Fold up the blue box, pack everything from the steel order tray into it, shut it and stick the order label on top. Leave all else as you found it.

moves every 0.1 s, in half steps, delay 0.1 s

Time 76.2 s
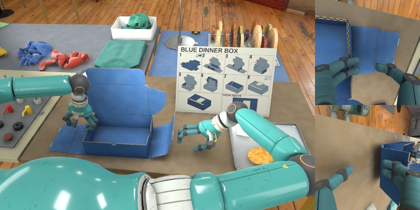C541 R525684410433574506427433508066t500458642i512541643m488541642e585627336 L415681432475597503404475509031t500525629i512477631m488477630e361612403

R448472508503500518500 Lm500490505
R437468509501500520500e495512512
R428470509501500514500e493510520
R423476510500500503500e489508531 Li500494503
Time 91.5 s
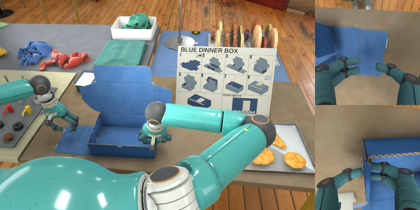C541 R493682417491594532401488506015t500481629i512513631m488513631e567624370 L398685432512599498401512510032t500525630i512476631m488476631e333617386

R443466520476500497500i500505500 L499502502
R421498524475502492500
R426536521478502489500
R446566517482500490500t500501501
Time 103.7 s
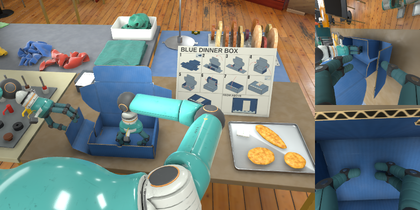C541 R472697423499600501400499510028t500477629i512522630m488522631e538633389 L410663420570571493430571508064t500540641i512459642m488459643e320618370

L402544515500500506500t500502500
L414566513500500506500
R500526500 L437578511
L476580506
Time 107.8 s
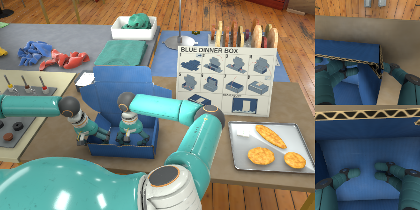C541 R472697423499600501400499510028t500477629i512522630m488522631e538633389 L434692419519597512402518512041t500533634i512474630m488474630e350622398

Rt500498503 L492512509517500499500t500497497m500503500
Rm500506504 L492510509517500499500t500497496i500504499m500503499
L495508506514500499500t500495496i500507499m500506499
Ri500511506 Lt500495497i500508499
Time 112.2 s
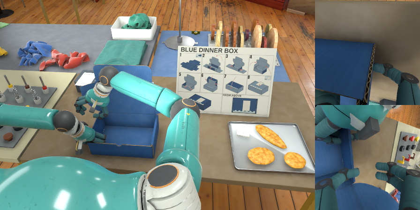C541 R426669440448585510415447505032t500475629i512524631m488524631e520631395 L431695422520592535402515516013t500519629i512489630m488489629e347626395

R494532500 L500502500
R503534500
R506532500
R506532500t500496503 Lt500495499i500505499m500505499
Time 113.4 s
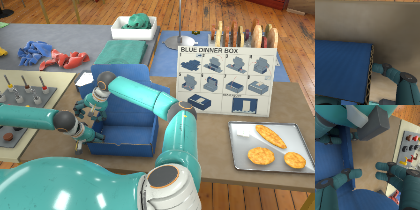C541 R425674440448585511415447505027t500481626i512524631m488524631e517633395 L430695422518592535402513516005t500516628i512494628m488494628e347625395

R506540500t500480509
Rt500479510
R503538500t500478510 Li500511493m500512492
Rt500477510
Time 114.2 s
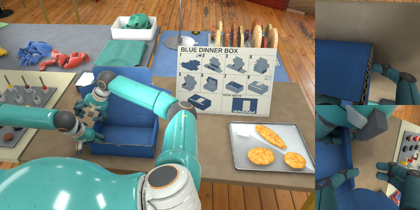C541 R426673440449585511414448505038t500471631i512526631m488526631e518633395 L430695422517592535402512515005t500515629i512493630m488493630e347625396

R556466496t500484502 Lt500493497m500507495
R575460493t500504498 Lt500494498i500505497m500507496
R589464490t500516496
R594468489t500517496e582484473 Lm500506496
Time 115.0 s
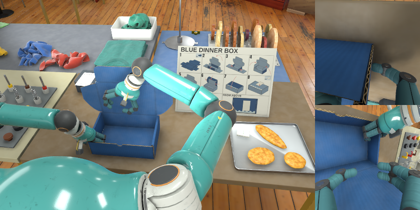C541 R461659437451586511414450506041t500470630i512528631m488528631e545626387 L431695422518592535402513516005t500515629i512493630m488493630e347625396

R594478489494500479500t500501500
R594478489494500479500
R596478488494498479500
R596480488494498479500
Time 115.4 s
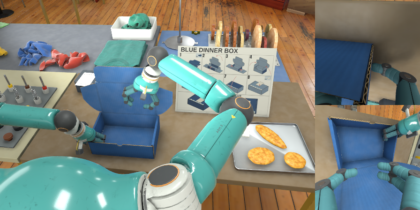C541 R482653434465593507407464507040t500471630i512528631m488528631e554619382 L431695422518592535402513516005t500515629i512493630m488493630e347625396

R596480488496500478500
R596478488496500478500e529464472
R594478489496500478500e526464473
R594478489494500479500e525470474
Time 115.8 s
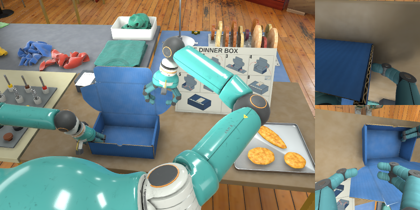C541 R504648431480598504402480508040t500471630i512528631m488528631e562612376 L431695423518592535402513516005t500515629i512493630m488493630e348625396

R594480489494500479500
R597478489496500478500
R594478489496500478500e519470472
R566486491496500483500e513474479
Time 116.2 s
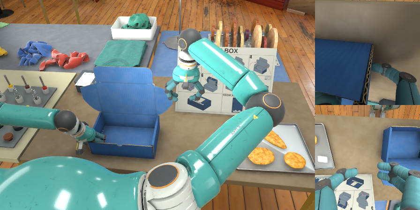C541 R525643428496600500400496508040t500471630i512528631m488528631e568606370 L431695422518592535402513516005t500515629i512493630m488493630e347626396

R527494497
hold
hold
hold
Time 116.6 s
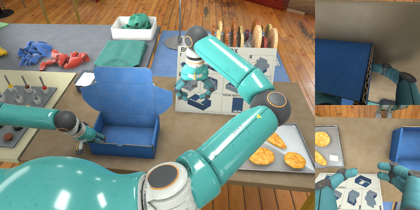C541 R531642427501600499400501508040t500471630i512528631m488528631e569603367 L431695422518592535402513516005t500515629i512493630m488493630e348626396

hold
hold
L500502497
hold
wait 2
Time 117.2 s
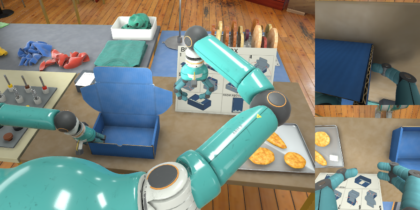C541 R531642427501600499400501508040t500471630i512528631m488528631e569603368 L431695422518592535402513516005t500515629i512493630m488493630e347626396

B500498500
B500493500
B499488500
B499482500
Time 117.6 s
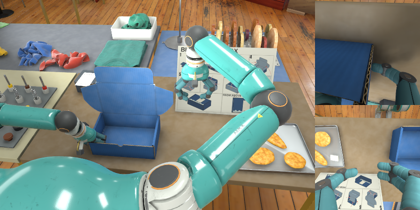C541 R533642427501600499400501508040t500471630i512528631m488528631e570603367 L432695422518592535402513515005t500515629i512493630m488493630e349626396

B499477500
B498472500
B498469500
B498467500
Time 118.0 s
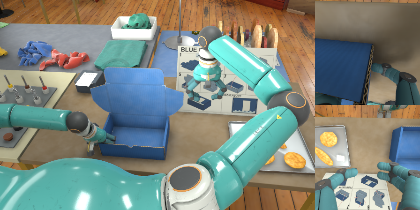C541 R544642426501600499400501508040t500471630i512528631m488528631e580603366 L443695420518592535402513516005t500515629i512493630m488493630e358626394

B498466500
B498465500
B499466500
B499467500
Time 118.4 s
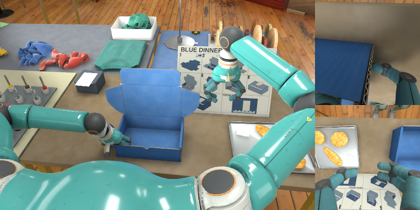C541 R559642423501600499400501508040t500471630i512528631m488528631e595603364 L459695418518592535402513516005t500515629i512493630m488493630e373626392

B498470500
L500500500 B498474500
B499478500
Li500504498m500507495 B499483500
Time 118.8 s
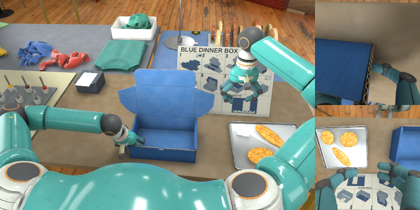C541 R572642422501600499400501508040t500471630i512528631m488528631e608603362 L472695416518592535402513516005t500515629i512493630m488493630e387626391

B499488500
hold
hold
hold
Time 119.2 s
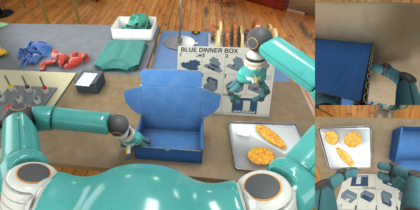C541 R576642421501600499400501508040t500471630i512528631m488528631e614603361 L476695416518592535402513516005t500515629i512493630m488493630e392626390

hold
hold
R503502500500502500500 L501500498500500500500t500495499
R507514498497516497500 L500498500t500498499i500502499m500503498
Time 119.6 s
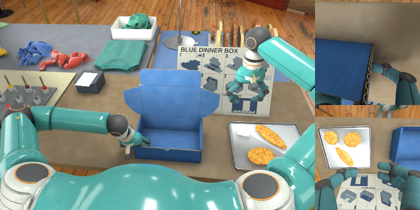C541 R576642421501600499400501508040t500471630i512528631m488528631e613603361 L476695416518592535402513516005t500515629i512493630m488493630e392626390

R515526495495530496500 L500496500t500500499i500499500m500499500
R518532494494536495500 L500494500t500502500i500498500m500498500
R518532494494538495500 L499484502500500500500t500503500i500497500m500497500
R518532494494538495500 L496448507492502501500t500504500i500496500m500496500
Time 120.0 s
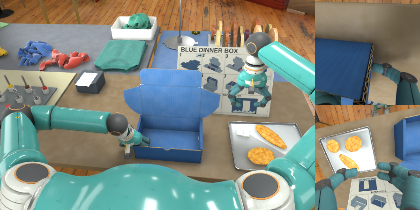C541 R579647420504600495405505530040t500471630i512528631m488528631e614604361 L476694416518592534402513515009t500517629i512491631m488491630e392625390

R518532494494538495500 L491412513485504502500t500508500i500488500m500489500
R519534493494536495500 L484398518486510507500t500509501i500486500m500487500
R518534494494536495500 L476400519491520511500t500505501m500489500
R518532494494538495500 L465404522501536517500t500501500
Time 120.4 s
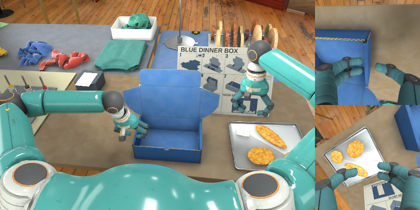C541 R583655419505599489417511555040t500471630i512528631m488528631e615607361 L473676419516595525403511520028t500525630i512480631m488480630e390614390

R518532494494538495500 L455410527510552522500
R518532494494536495500 L449414528515558526500
R518532494494536495500 L448414529516560527500
R518532494494538495500 L450414530517560526500
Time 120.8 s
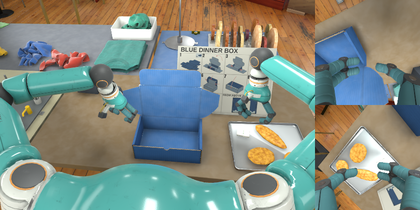C541 R587662417505598483437517576040t500471630i512528631m488528631e615610360 L463656424510596527417493556032t500525629i512476631m488476630e386601386

R518532494494538495500 L451414532516560524500e481454473
R519532493494536495500e503506497 L463416539515558526500
R519532493494536495500e503504497 L475416550516558527500
R520530496494536495500 L484416558516560527500
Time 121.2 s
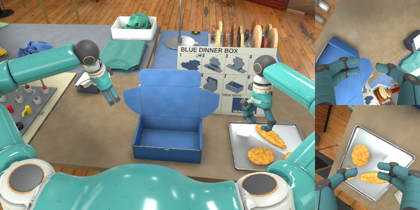C541 R591669416503597477462523590040t500471630i512528631m488528631e616612360 L453636433505594534453473584032t500525629i512476631m488476630e383592381

R520532496494536495500 L486416562516560527500
R518532494495536493500 L487414563517560526500
R519534493494536495500 L490422557514556523500
R518532494494538495500 L494452534511534515500
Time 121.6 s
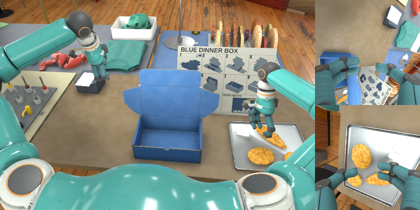C541 R595676414500596472489528595040t500471630i512528631m488528631e616615360 L450618446505591541500458591032t500525629i512476631m488476630e386587382

R517530496495536496500
R511518496497520497500 L499500502502502501500
hold
hold
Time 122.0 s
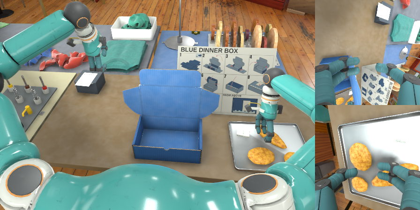C541 R599681413497595469510531595040t500471630i512528631m488528631e616618359 L449614449505590544511456589032t500525629i512476631m488476630e388585383

hold
hold
R495528490500502500500
R493554481
R496556480
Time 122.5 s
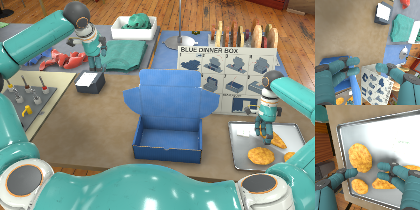C541 R598685412497595469510531594040t500471630i512528631m488528631e616619359 L449614449505590544511456589032t500525629i512476631m488476630e388585383

R499542486
R498530487
R498516487
R498506477
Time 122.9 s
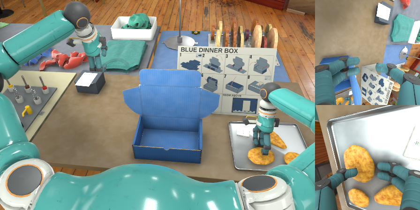C541 R597694408497595469510531594040t500471630i512528631m488528631e617623357 L449614449505590544511456589032t500525629i512476631m488476630e388585383

R496502468
R496502465
R497504470
R499504483
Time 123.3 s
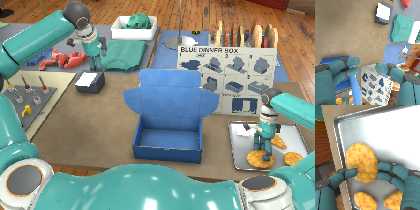C541 R597694402497595469510531595040t500471630i512528631m488528631e621622352 L449614449505590544511456589032t500525629i512476631m488476630e388585383

hold
hold
hold
R499500492
R499500483e506488490
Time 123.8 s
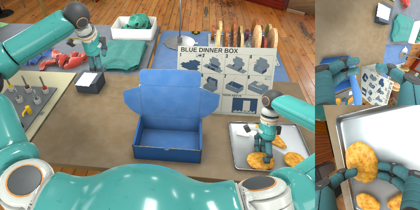C541 R596694401497595469510531595040t500471630i512528631m488528630e621621350 L449614449505590544511456589032t500525629i512476631m488476630e388585383

R501496487497500500500
R498492493493500502500
R498488496487500502500
R500482497482500503500
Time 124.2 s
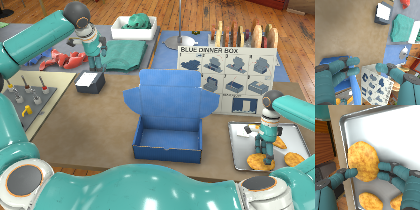C541 R596694398496594467510533594041t500471630i512529631m488529631e622620350 L449614449505590544511456589032t500525629i512476631m488476630e388585383

R498476499477500502500i500498500
R500472497477498502500
R500470494480498501500
R501470490483500501500
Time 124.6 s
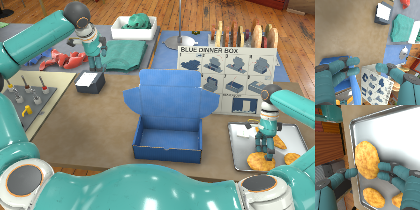C541 R596688397495588453509547588041t500471630i512529631m488529631e619621355 L449614449505590544511456589032t500525629i512476631m488476630e388585383

R499470486486500501500e495484509
R497472482489500501500e500474503
R498480477492500501500e504480495
R498490477494500500500
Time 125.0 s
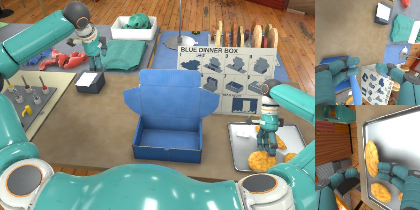C541 R596682394494583444509556582040t500471630i512528631m488528631e618617357 L449614449505590544511456589032t500525629i512476631m488476630e388585383

R499496486i500500499
hold
hold
L500500500
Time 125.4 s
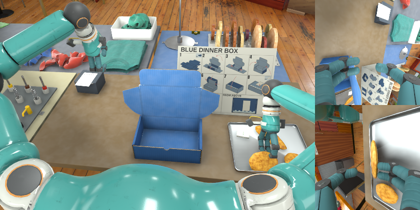C541 R596680391494581442509558581040t500471630i512528630m488528631e619616355 L449614449505590544511456589032t500525629i512476631m488476630e388585383

R500502500t500504500i500496501m500495500
R500510497t500512500i500489501m500488500
R498518493t500509500i500495501m500491500
R498522490t500498499i500502499m500501499
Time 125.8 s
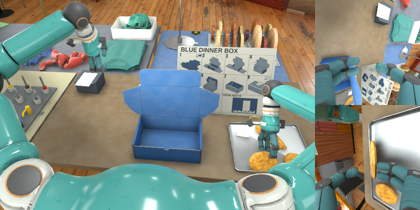C541 R595681391494581442509558581032t500475630i512524631m488524631e619617355 L449614449505590544511456589032t500525629i512476631m488476630e388585383

R499520489t500501498i500498498m500499498
R500516494t500502498m500498498
R500512500t500505498i500495499m500496499
R500508503i500496499m500496499
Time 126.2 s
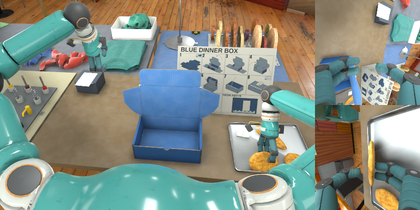C541 R595686389494581442509558581025t500479628i512521630m488520630e619618355 L449614449505590544511456589032t500525629i512476631m488476630e388585383

R500504503t500503499
Ri500497500m500497500
Rt500502500
Rt500502500i500498500m500498500
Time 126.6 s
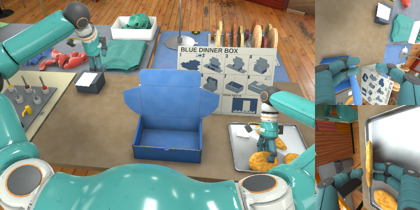C541 R595687389494581442509559581017t500483627i512518629m488517629e619619355 L449614449505590544511456589032t500525629i512476631m488476630e388585383

Rt500503500i500497500m500497500
Rt500502500i500498500m500498500
R502500501i500498500m500498500
R502502504t500501500
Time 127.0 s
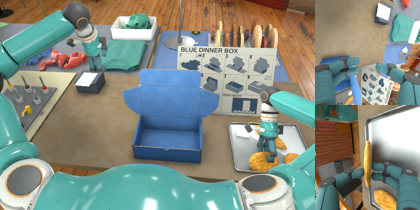C541 R595687389494581442509558581012t500485627i512515629m488514629e619619355 L449614449505590544511456589032t500525629i512476631m488476630e388585383

R500502503t500503500i500497500m500497500
hold
Ri500497499
Rt500503499i500497499m500497499
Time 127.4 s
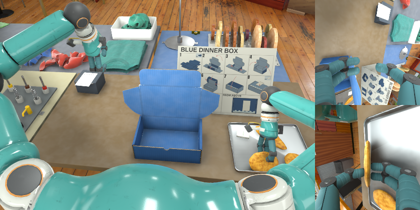C541 R595687390494581442509559581009t500487628i512514630m488513629e618619355 L449614449505590544511456589032t500525629i512476631m488476630e388585383

R500498500i500497499
R500468500t500503499i500497499m500497499
R499430502i500496499m500497499e504460495
R478424510500486500500t500503499e491450513
R452440522502468501500m500497499e473458540
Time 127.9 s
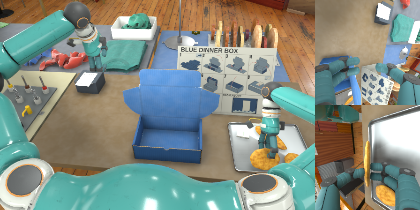C541 R595680390494581442509558581007t500488628i512513630m488512629e619615355 L449614449505590544511456589032t500525629i512476631m488476630e388585383

R429460533502454501500t500504499m500496499e456460557
R415470540503446503500e440458569
R409474540503442503500i500496498e428454570
R411478539503442503500e421452566
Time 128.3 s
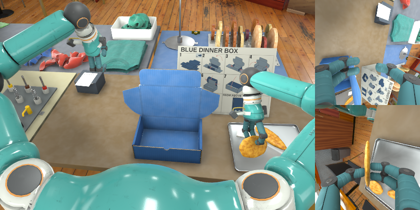C541 R581669397511582444482557580007t500488628i512512630m488511630e610605366 L449614449505590544511456589032t500525629i512476631m488476630e388585383

R411476542503442503500e413448560
R409476540503444503500e410452552
R411478539505444504500e412460543
R411482539505442504500e415474537
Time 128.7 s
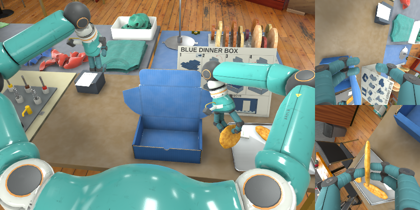C541 R562664406532584456448555565006t500488629i512512630m488511630e591595379 L449614449505590544511456589032t500525629i512476631m488476630e388585383

R410490536503442503500e419490533
R409496535503442503500e420496528
R409504532505442504500e424500524
R413508530505444504500e429504518
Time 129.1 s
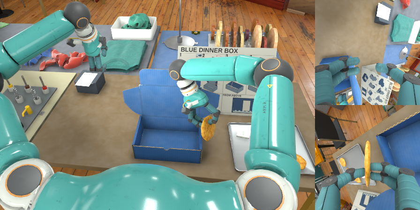C541 R542662415546585476423552537006t500488629i512512630m488511630e572591387 L449614449505590544511456589032t500525629i512476631m488476630e388585383

R432522523503458503500
R457540516502476501500
R481562507502488501500
R495568503
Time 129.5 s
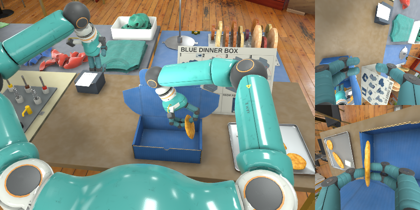C541 R527667420550586493414550512006t500488629i512512630m488511630e559594390 L449614449505590544511456589032t500525629i512476631m488476630e388585383

R500568500
R500562500
R498550499e492524503
R500534500
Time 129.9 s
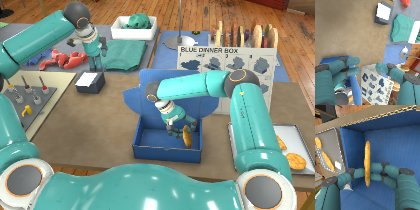C541 R526682421550587494414550510006t500488629i512512630m488511630e558604392 L449614449505590544511456589032t500525629i512476631m488476630e388585383

R500516500
hold
hold
hold
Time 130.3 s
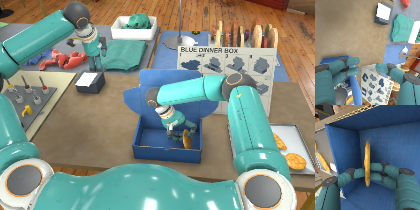C541 R526687421550587494414550511006t500488629i512512630m488511630e557606392 L449614449505590544511456589032t500525629i512476631m488476630e388585383

R500500500t500501499i500498499m500498499
R497504500499500502500t500499500i500501500m500501500
R493508502499500504500t500498500i500502500m500502500
R489512501501500508500t500497500i500503500m500503500
R484514500502500513500t500496500i500504500m500504500
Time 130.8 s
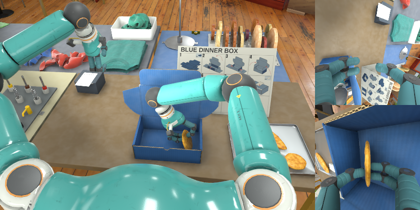C541 R525687421548587494413549510009t500487629i512513630m488512630e557606392 L449614449505590544511456589032t500525629i512476631m488476630e388585383

R483516501502500515500t500489501i500510500m500510500
R482518503501500517500t500486502i500513500m500513500
R479520503501500517500m500511500
R476518503502500515500
